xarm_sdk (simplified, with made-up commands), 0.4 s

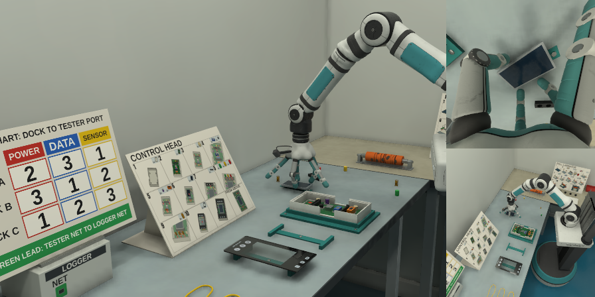R 591 -236 31, 0 0 -100, -21 -98 0, 70, tips 0 -43 146, 113 -37 129, 25 35 147, -25 35 146, -111 -36 131. Base. Camera 243 1524 616, 33 -91 -25, -94 -34 -3
arm.set_servo_cartesian([591.2, -236.3, 31.2, -179.9, 0.2, -11.8])
arm.set_gripper_position(377)
arm.move_thumb(0.0, -43.0, 146.2)
arm.move_index(113.0, -36.9, 129.0)
arm.move_middle(25.5, 34.6, 146.6)
arm.move_ring(-25.5, 35.0, 146.4)
arm.move_little(-111.1, -36.1, 130.9)
base.move(0.0, 0.0, 0.0)

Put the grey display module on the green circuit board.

arm.set_servo_cartesian([591.5, -237.0, 21.5, -179.9, 0.1, -11.8])
arm.set_gripper_position(293)
arm.move_thumb(0.0, -36.7, 146.3)
arm.move_index(113.6, -37.3, 128.4)
arm.move_middle(21.0, 28.7, 146.7)
arm.move_ring(-20.9, 29.0, 146.5)
arm.move_little(-113.2, -37.1, 129.4)
